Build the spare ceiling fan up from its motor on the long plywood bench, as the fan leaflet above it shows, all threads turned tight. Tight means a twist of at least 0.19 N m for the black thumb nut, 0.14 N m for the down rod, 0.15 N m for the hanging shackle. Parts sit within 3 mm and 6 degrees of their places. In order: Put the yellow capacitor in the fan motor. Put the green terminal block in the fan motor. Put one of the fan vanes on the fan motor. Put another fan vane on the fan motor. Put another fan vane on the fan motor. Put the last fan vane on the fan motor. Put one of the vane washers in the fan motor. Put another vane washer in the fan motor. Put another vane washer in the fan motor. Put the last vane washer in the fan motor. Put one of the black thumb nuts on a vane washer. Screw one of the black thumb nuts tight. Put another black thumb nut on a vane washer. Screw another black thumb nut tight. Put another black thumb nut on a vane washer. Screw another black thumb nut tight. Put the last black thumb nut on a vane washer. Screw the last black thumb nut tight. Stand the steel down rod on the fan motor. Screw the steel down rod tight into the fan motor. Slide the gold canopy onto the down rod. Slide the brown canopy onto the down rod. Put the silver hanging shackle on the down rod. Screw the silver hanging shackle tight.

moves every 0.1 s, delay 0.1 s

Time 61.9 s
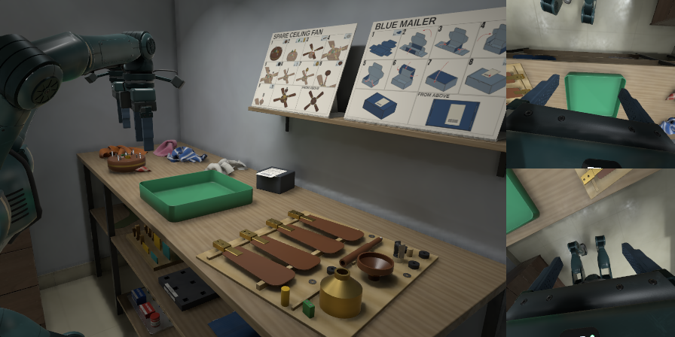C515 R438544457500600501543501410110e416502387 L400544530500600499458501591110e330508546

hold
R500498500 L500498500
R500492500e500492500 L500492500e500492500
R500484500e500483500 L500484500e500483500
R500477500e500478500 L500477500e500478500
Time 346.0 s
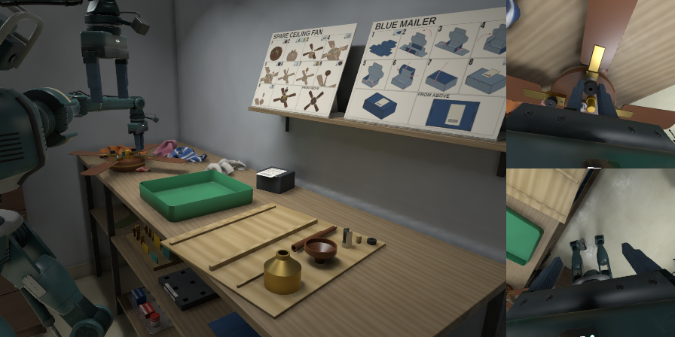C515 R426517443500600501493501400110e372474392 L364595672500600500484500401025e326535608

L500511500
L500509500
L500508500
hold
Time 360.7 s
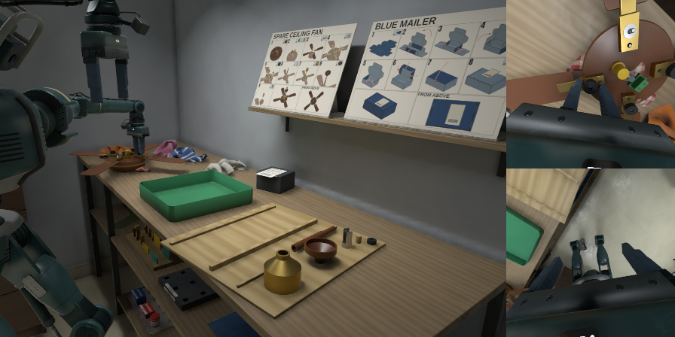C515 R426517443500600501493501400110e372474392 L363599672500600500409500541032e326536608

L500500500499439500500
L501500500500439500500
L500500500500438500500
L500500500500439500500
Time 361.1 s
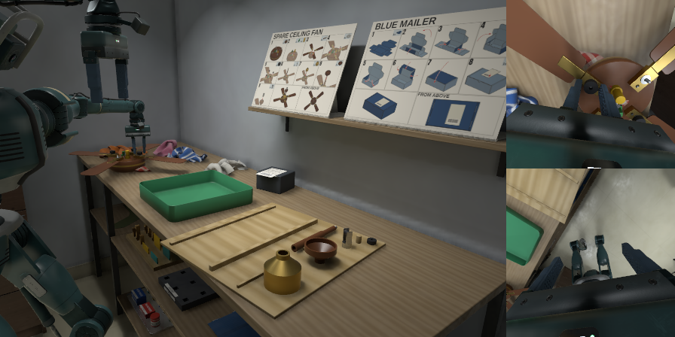C515 R426517443500600501493501400110e372474392 L363599672500600500406500465032e326537608

L500500500499439500500
L500500500499439500500
L500500500500438500500
L500500500500439500500
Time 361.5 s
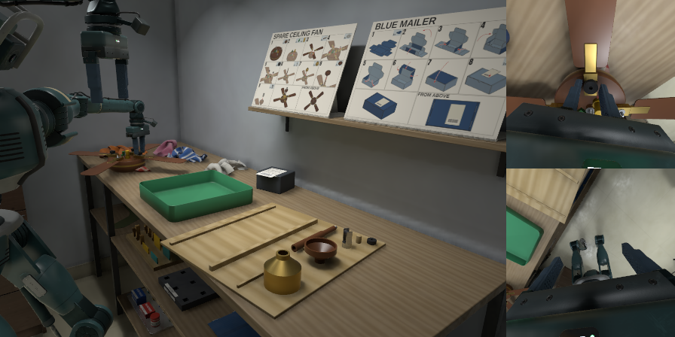C515 R426517443500600501493501400110e372474392 L363599672500600500481500402032e326536608

L500500499500439500500e498501500
L500500500500452500468
L500500500500476500500
hold
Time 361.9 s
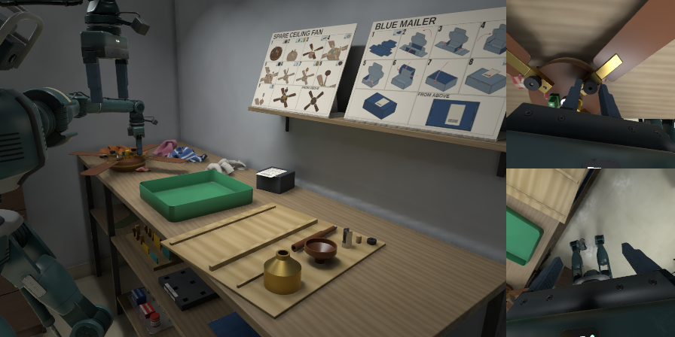C515 R426517443500600501493501400110e372474392 L363599672500600500543500410028e326536608

hold
L500500500500500500500
hold
L500500500500513500500
L500500500500537500500
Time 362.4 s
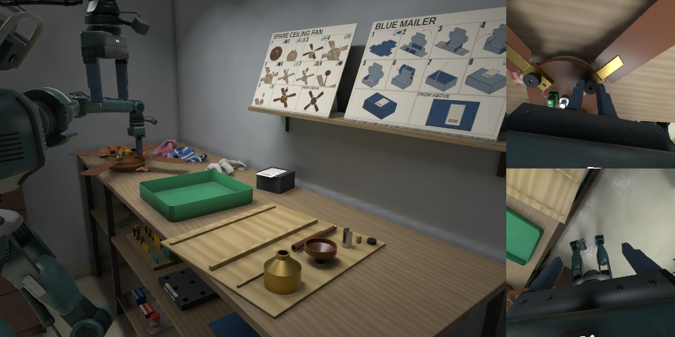C515 R426517443500600501493501400110e372474392 L363599672500600500543500410024e326536608

L500500500500555500500
L500500500500561500500
L500500500501561500500
L500500500501561500500
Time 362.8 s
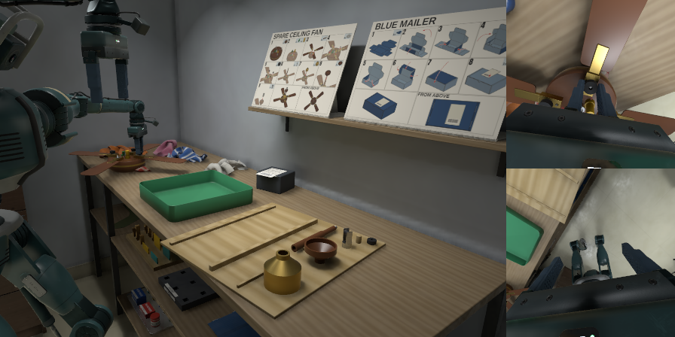C515 R426517443500600501493501400110e372474392 L363599672500600500478500402023e326536608

L500500500500562499500
L500500500500562499500
L500500500501561500500
L500500500501561500500
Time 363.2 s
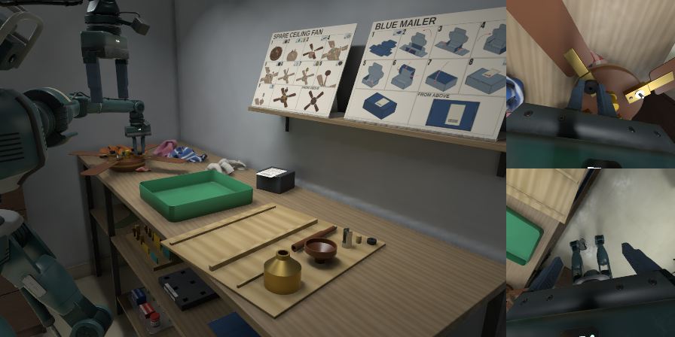C515 R426517443500600501493501400110e372474392 L363599672500600500406500467023e326536608

L500500500500561500500
L500500500500561500500e500504501
L500500500500562500500
L500500500500562500500
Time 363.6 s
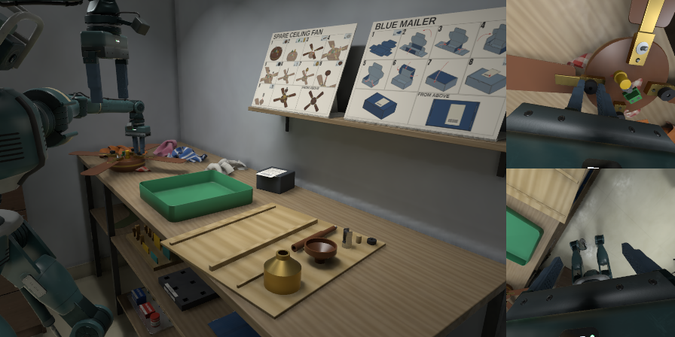C515 R426517443500600501493501400110e372474392 L363599672500600500415500553023e326537608

L500500500500561500500
L500500500501561500500
L500500500501561500500
L500500500500561500500
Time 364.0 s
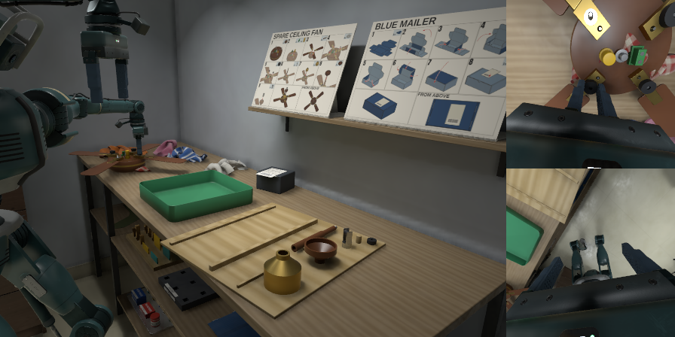C515 R426517443500600501493501400110e372474392 L363599672500600500477500597023e326537608

L500500500500562500500
L500500500501562500500
L500500500501561499500
L500500500500561499500
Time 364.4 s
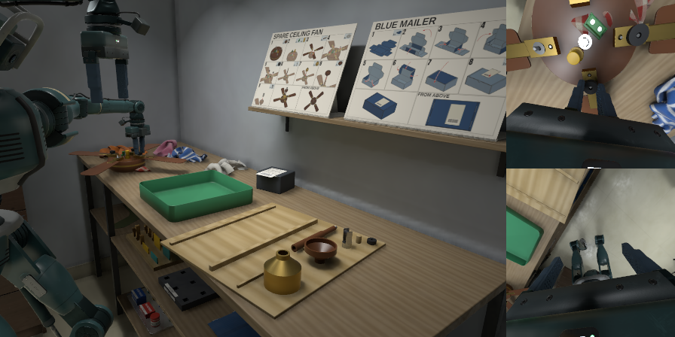C515 R426517443500600501493501400110e372474392 L363599672500600500562500578023e326537608

L500500500500561500500
Re500499500 L500500500501562500500e499504500
L500500500501548499500
L500500500500524499500
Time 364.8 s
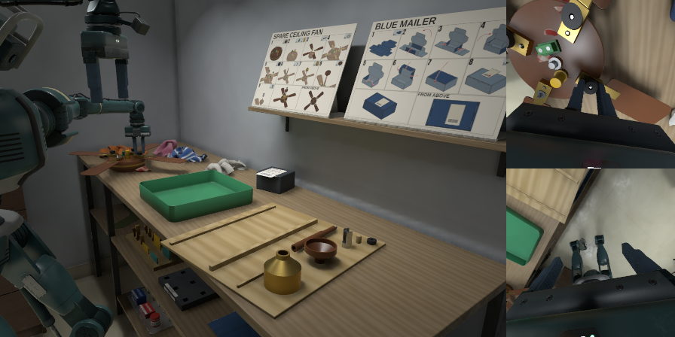C515 R426517443500600501493501400110e372474392 L363599672500600500600500491023e325538607

L500500500500507500500
hold
hold
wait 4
L500500500500500500510
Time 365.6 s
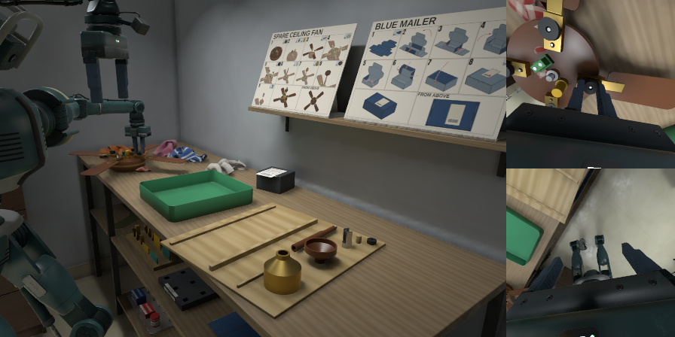C515 R426517443500600501493501400110e372474392 L363599672500600500598500479023e326538607

L500500500500500500509
hold
hold
L500500500500486500500
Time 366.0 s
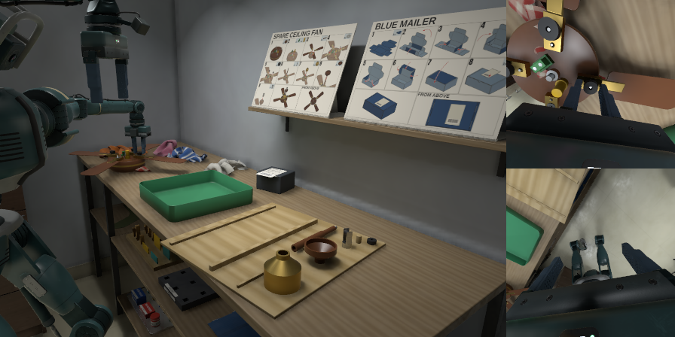C515 R426517443500600501493501400110e372474392 L363599672500600500598500479032e326538607

L500500500500462500500
L500500500499445500500
L500500500499440500500
L500501500500439500500
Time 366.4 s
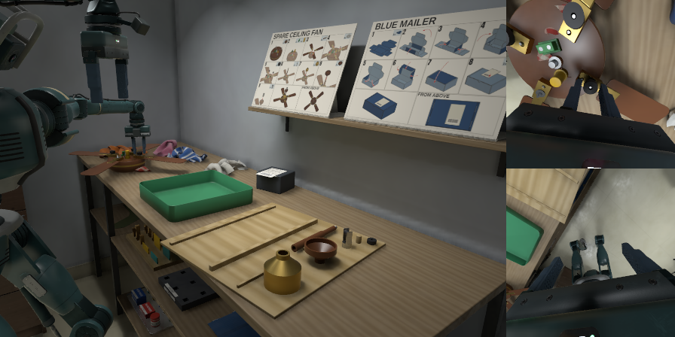C515 R426517443500600501493501400110e372474392 L363599672500600500593500536032e326538608

L500500500500439500500
L500500500499439500500
L500500500499439500500
L500500500500439500500e500501501
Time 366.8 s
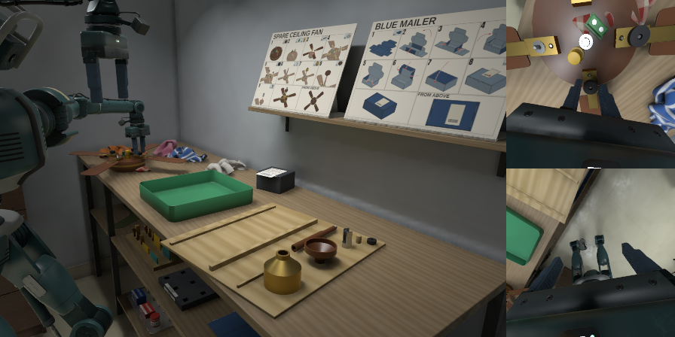C515 R426517443500600501493501400110e372474392 L363599672500600500531500595032e326537608

L500500500500438500500
L500500500499438500500
L500500500499439500500
L500500500499439500500
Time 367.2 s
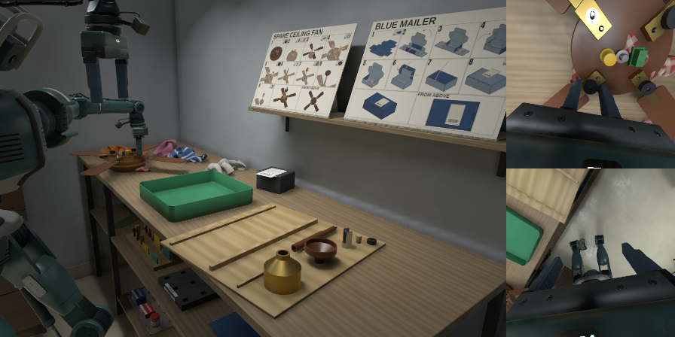C515 R426517443500600501493501400110e372474392 L363599672500600500444500583032e326537608

L500500500500439500500
L500500500500439500500
L500500500499439500500e499502500
L500500500499438500500
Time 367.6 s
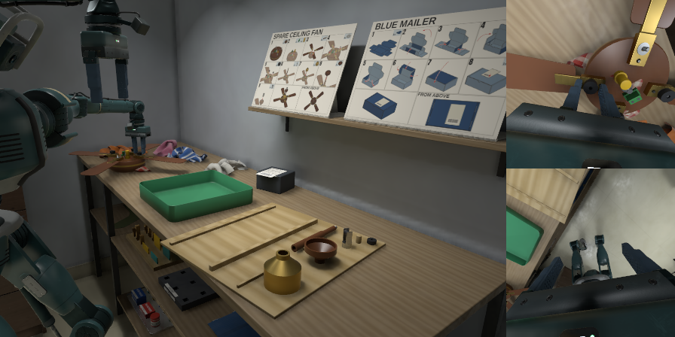C515 R426517443500600501493501400110e372474392 L363599672500600500402500520032e326536608

L500500500499439500500
L500500500500439500500
L500500500500439500500
L500500499499439500500
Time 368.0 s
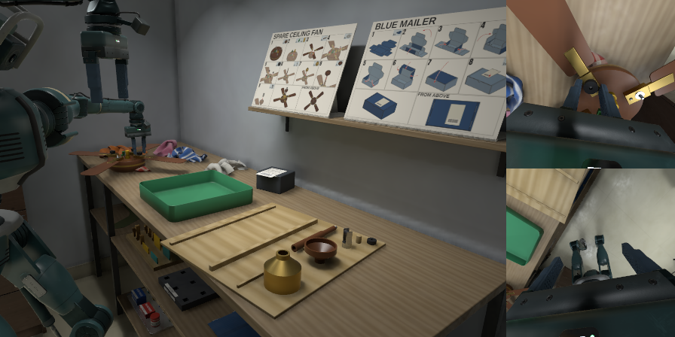C515 R426517443500600501493501400110e372474392 L363599672500600500423500436032e326536608

L500500500499438500500
L501500500500439500500
L500500500500439501500e500500500
L500500500500452500468
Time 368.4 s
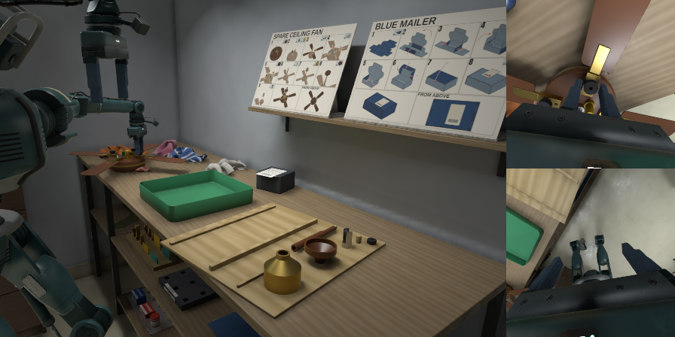C515 R426517443500600501493501400110e372474392 L363599672500600500514500401032e326536608

L500500500500476500500
hold
hold
L500500500500500500500
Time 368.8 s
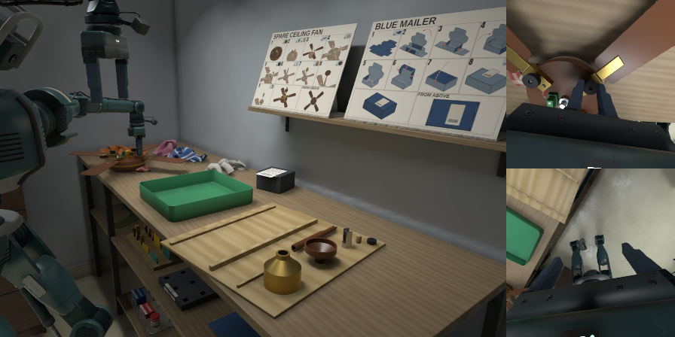C515 R426517443500600501493501400110e372474392 L363599672500600500545500411024e326536608

hold
L500500500500513500500
L500500500500537500500
L500500500500555500500
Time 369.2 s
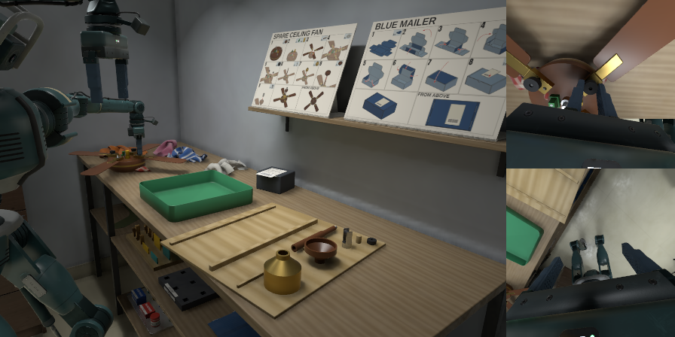C515 R426517443500600501493501400110e372474392 L363599672500600500522500402024e326536608

L500500500500561500500
L500500500500561500500
L500500500501561500500
L500500500501561500500
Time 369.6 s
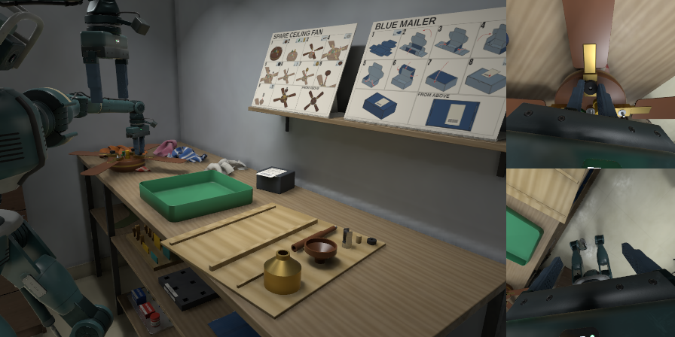C515 R426517443500600501493501400110e372474392 L363599672500600500447500415024e326536608

L500500500500562499500
L500500501500562499500
L500500501500561500500e499504500
L500500501501561500500
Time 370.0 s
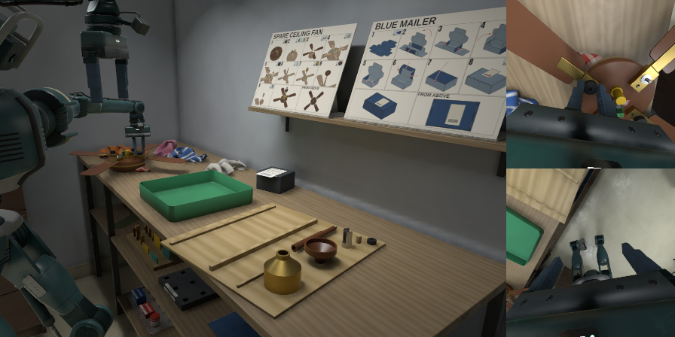C515 R426517443500600501493501400110e372474392 L363599672500600500401500489024e326536608

L500500501501561499500
L500500501501562499500
L500500501501562500500
L500500501500561500500
